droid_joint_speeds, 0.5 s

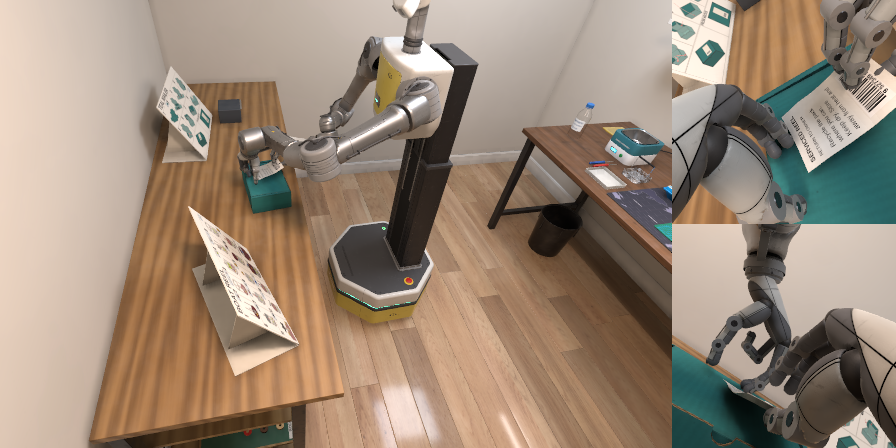R joints 11 28 -50 131 135 66 -117, 524 -45 128, 75 7 -66, 66 5 75, 22, tips 15 29 134, 25 67 136, 6 68 135, -11 46 65. L joints 71 38 -83 96 79 -46 -2, 626 9 101, -4 12 -99, -25 96 13, 48, tips 14 -20 134, 26 -86 136, 8 -83 135, -11 -43 71. Torso joints 746. Base. Camera 654 1252 1022, -21 -69 -69, -97 24 6

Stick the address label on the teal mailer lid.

[-0.15, 0.51, 0.25, 0.32, 0.27, -0.08, 0.15, 0.49, -0.005, -0.023, -0.001, 0.000, 0.015, 0.000, 0.002, 0.016, 0.001, 0.000, -0.005, 0.008, 0.00, 0.00, 0.00, -0.01, 0.01, 0.00, -0.01, 0.51, 0.000, 0.000, 0.000, 0.000, 0.007, 0.000, -0.002, 0.001, 0.000, 0.000, 0.000, 0.000, 0.000, 0.000, 0.000, 0.000]
